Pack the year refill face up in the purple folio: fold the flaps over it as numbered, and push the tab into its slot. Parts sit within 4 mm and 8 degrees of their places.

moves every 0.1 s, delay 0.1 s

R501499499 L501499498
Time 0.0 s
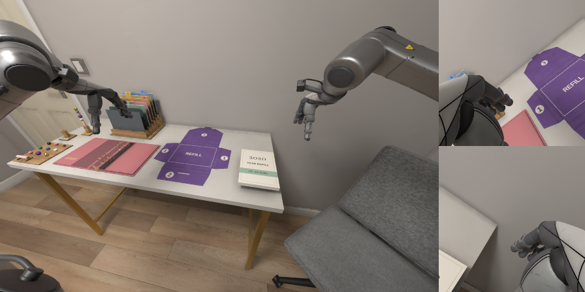C535 R573561365500600500526500597104t509490633i525612635m507613635r489613631e629530283 L413552364500600500474500403104t509510633i525388635m507387635r489387631e355555290

R501497499 L501496498
R501491498e499493501 L501490499e500490501
R500483498e499485501 L500482499e500483501
R500475498e499479501 L500476498e500477501
R501475498e499479501 L501476498e500476501
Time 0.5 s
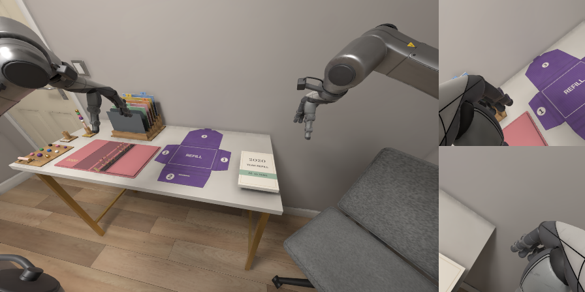C535 R573559365500600500526500597104t509490633i525612635m507613635r489613631e629531282 L413551363500600500474500403104t509510633i525388635m507387635r489387631e355555290

R501477499e499480501 L501477498e500477501
R501480499e499482501 L501479499e500479501
R500482499e499484502 L500481499e500482501
R501482499e500483501 L500481498e500482501
R501480499e500481501 L501479498e500479501
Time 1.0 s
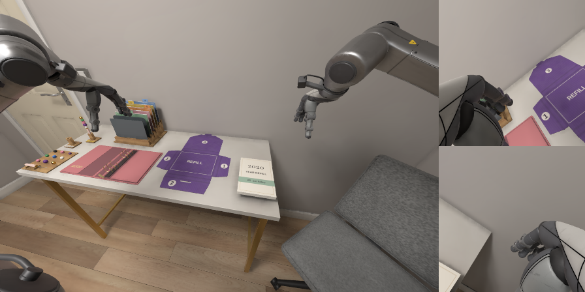C535 R573559365500600500526500597104t509490633i525612635m507613635r489613631e629531283 L413551363500600500474500403104t509510633i525388635m507387635r489387631e355554290

R501479498e500480501 L501479498e500479500
R501484498e500483501 L501484499e500483500
Re500491501
hold
L501499498
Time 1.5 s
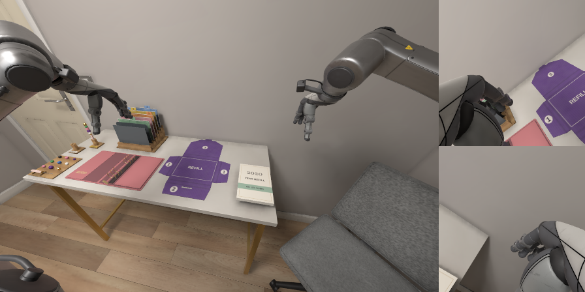C535 R573561365500600500526500597104t509490633i525612635m507613635r489613631e629531283 L413553364500600500474500403104t509510633i525388635m507387635r489387631e355555290

hold
hold
hold
B502506499
B505518497
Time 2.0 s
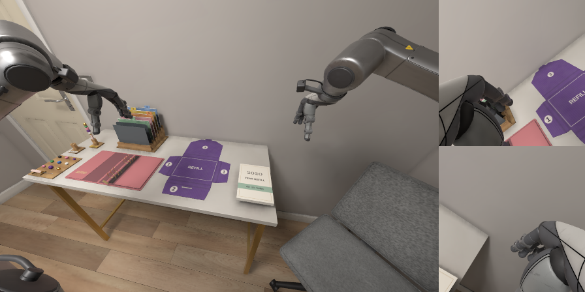C535 R573561365500600500526500597104t509490633i525612635m507613635r489613631e629531282 L413553363500600500474500403104t509510633i525388635m507387635r489387631e354555290

R498499500 B508531495
B511543493
B514552492
B516557491
B516559490
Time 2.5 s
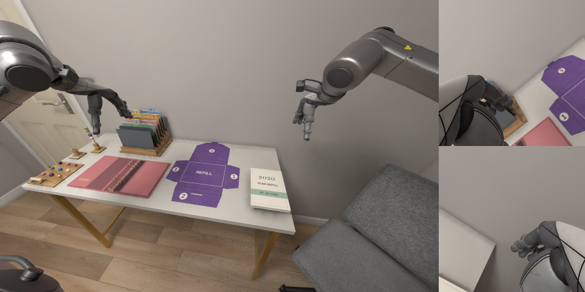C535 R573561365500600500526500597104t509490633i525612635m507613635r489613631e629531283 L413553364500600500474500403104t509510633i525388635m507387635r489387631e354555290

B516558490
B515554491
L501498498 B512546492
B509536494
B506523496
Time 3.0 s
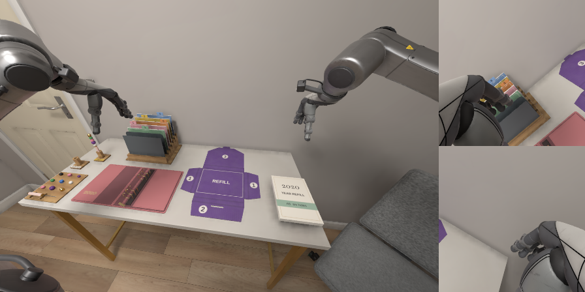C536 R573561364500600500526500597104t509490633i525612635m507613635r489613631e632530281 L413553363500600499474500403104t509510633i525388635m507387635r489387631e357555288

B503510499
hold
R503499498
hold
hold
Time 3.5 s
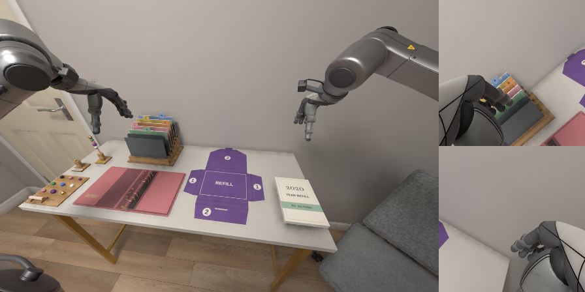C535 R573561365500600500526500597104t509490633i525612635m507613635r489613631e629531282 L413552363500600500474500403104t509510633i525388635m507387635r489387631e354554290

hold
hold
hold
hold
hold
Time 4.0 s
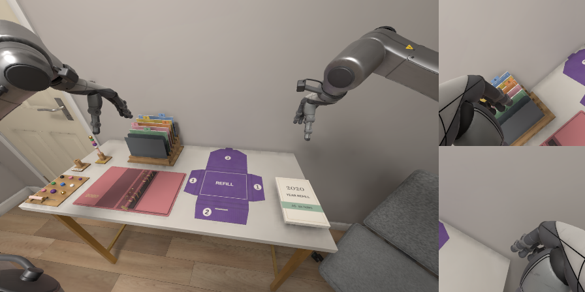C535 R573561365500600500526500597104t509490633i525612635m507613635r489613631e629530282 L413553363500600500474500403104t509510633i525388635m507387635r489387631e355555290

hold
Li499500500m500507500r500502500
Li496500500m499528494r499521500
Li493500500m499554474r499555485
Li493500500m500555451r500563458
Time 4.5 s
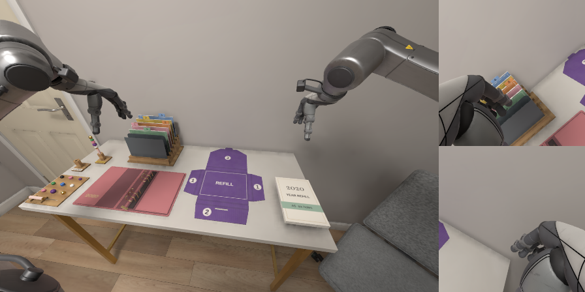C535 R573561365500600500526500597104t509490633i525612635m507613635r489613631e629530282 L413553363500600500474500403096t509510633i522387635m506408632r488401632e355555290

Lm501533458r501544444
Lm501510477r502515458
Lm501502492r501502481
Lm500501494r501500494
Lr500500498
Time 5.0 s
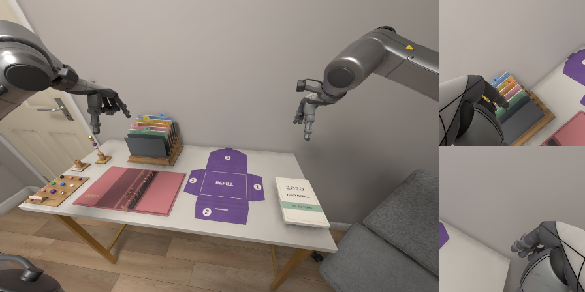C535 R573561365500600500526500597104t509490633i525612635m507613635r489613631e629530282 L413553363500600500474500403074t509510633i517388634m507453584r489457573e355555290

hold
Ri498500500m499486499r500495501
Ri495500500m498458489r499471498
Ri493500500m499440463r499437474
Ri494500499m501453449r501439447
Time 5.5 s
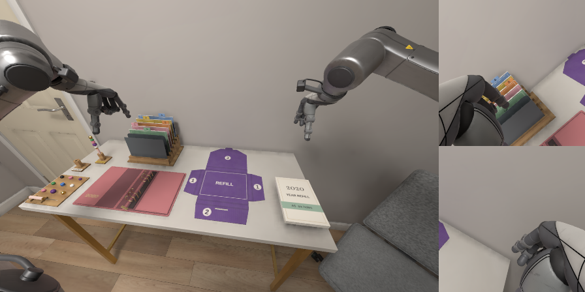C535 R573561365500600500526500597091t509490633i521612635m505582629r487593631e629530282 L413553363500600500474500403074t509510633i517388634m506453581r489457572e355555290

Rm502478459r505467447
Rm501495481r502494470
Rm501499494r500498491
Rm500500498r500499495
hold
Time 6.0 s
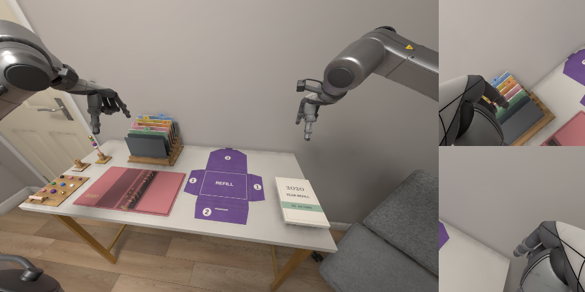C535 R573561365500600500526500597071t509490633i517608636m507547581r490543575e629530282 L413553363500600500474500403074t509510633i517388634m506453581r489457572e355555290

hold
R499500498500500501500
R495502496499499504500
R489504494498499508500e501504500
R485505492497499511500e502505499
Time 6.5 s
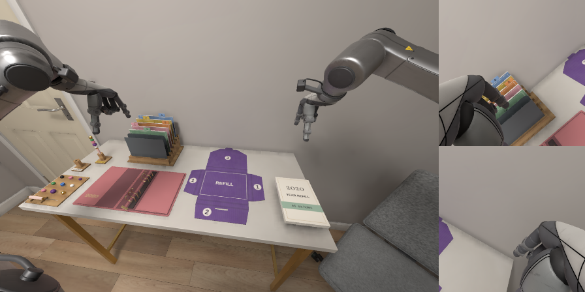C535 R571561364496600499525502597071t509490633i517608636m507547580r489543571e630531282 L413553363500600500474500403074t509510633i517388634m506453581r489457572e355555290

R480505489496498515500e502508500
R475505487494499519500e503509499
R472502485493499522500e504510498
R469499483491500526500e505513497
R466494482490501530500e505514497
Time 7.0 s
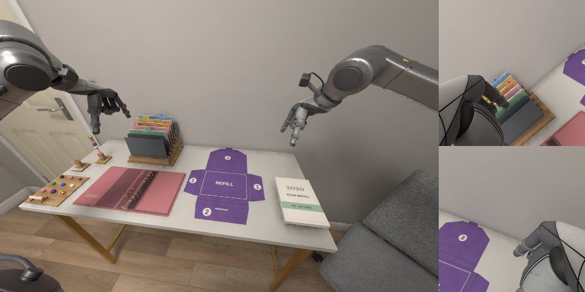C535 R557563358465593489520519596071t509490633i517608636m507547580r489543571e631534281 L413553363500600500474500403074t509510633i517388634m506453581r489457572e355555290

R466488481488503533500e506516496
R467480482485505536500e507518495
R471473484482507539500e507519494
R477465490480509541500e507518493
R486458496477512543500e508518491
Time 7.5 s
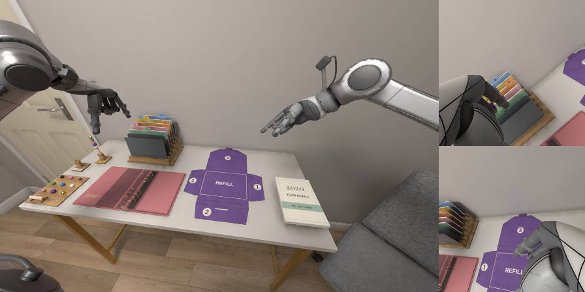C535 R537552349416549477506551586071t509490633i517608636m507547580r489543571e635541279 L413552364500600500474500403074t509510633i517388634m506453581r489457572e355555290

R497454504474514545500e507520491
R509453514471515546500e508523491
R523456525467517546500e507523491
R536463534464519546500e507523490
R548474541462520546500e507522489
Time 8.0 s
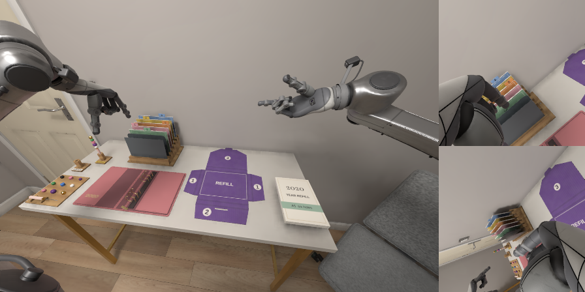C535 R540525358407464501471579554071t509490633i517608636m507547580r489543571e639550273 L413552364500600500474500403074t509510633i517388634m506453581r489457572e354555290

R555486545459519547500e506521489
R557501544457517547500e505522489
R552515541454515546500e503522492
R541525534452512545500e501520495
R525535526450508545500e499518498
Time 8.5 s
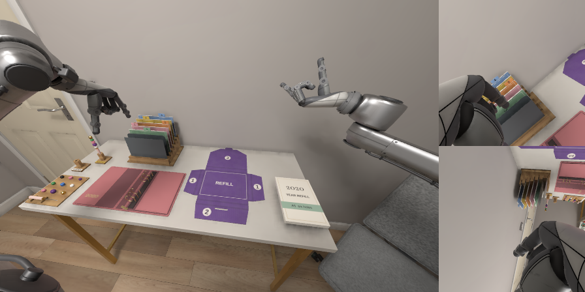C535 R570523383466435568419557513071t509490633i517608636m507547580r489543571e642560267 L413552364500600500474500403074t509510633i517388634m506453581r489457572e354555290

R510543517449505544500
R499552508447504541500
R494560501445505538500e497513502
R497566494444507532500e497511502
R504568489446509525500e498508501
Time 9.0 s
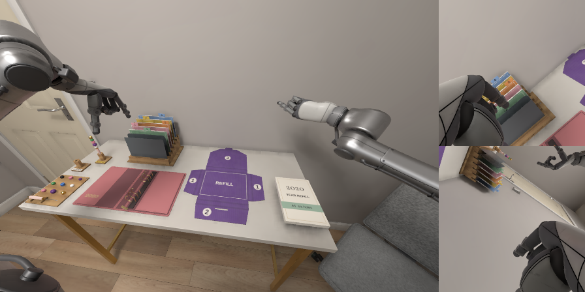C535 R575553391500512599401486502071t509490633i517608636m507547580r489543571e641567266 L413552364500600500474500403074t509510633i517388634m506453581r489457572e354555290

R514565484450511518500e499502501
R522560481455512513500e500502499
R525553477460513509500e501501498
R525545475464512507500e501501498
R524537473467511505500e500501500
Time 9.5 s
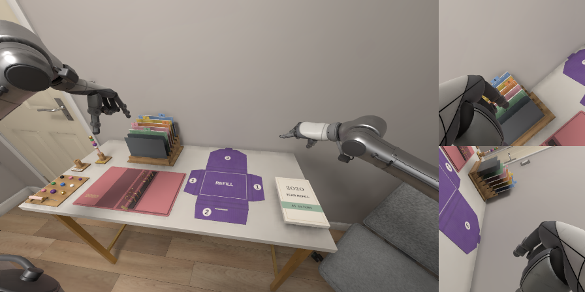C535 R582586382503578562412473539071t509490633i517608636m507547580r489543571e641571265 L413553364500600500474500403074t509510633i517388634m506453581r489457572e354555290

R520530473471510504500e499500502
R517524474475508503500e499500502
R514518476479506502500e499500502
R511513479482505502500e499500502
R508509484486504501500e499500502
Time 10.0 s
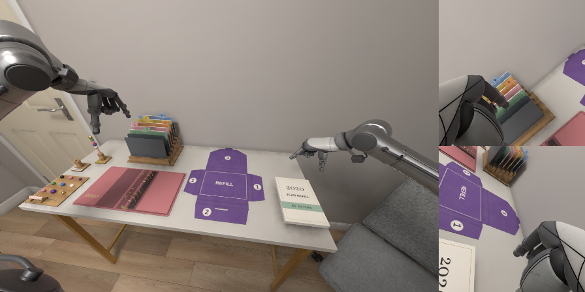C535 R592604365501599512423493563071t509490633i517608636m507547580r489543571e642571263 L413553364500600500474500403074t509510633i517388634m506453581r489457572e354555290

R505506488491503501500e499501502
R503503493495501500500
R501500496498500500500
hold
hold
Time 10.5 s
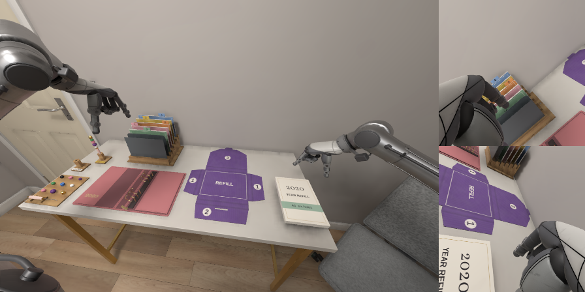C535 R594606360500600500425500566071t509490633i517608636m507547580r489543571e642571263 L413552364500600500474500403074t509510633i517388634m506453581r489457572e354555290

hold
hold
hold
R501499499
hold
hold
R500499498
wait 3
L501500499500500499500
L504502501499499498500
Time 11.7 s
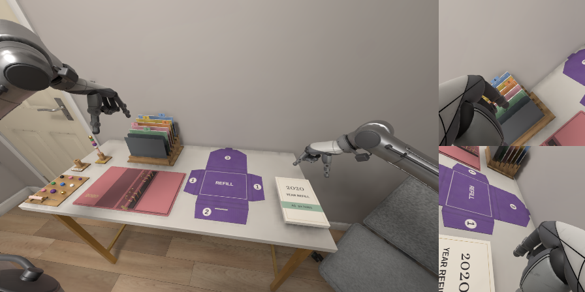C535 R594606360500600500425500566071t509490633i517608636m507547580r489543571e642571263 L413552364500600500474500403074t509510633i517388634m506453581r489457572e354555290

L509506503498499495500e504504508
L515509506497498492500e507511514
L522513508495497490500e509515518
L530516510493497488500e512517522
L538518512491497486500e516520527
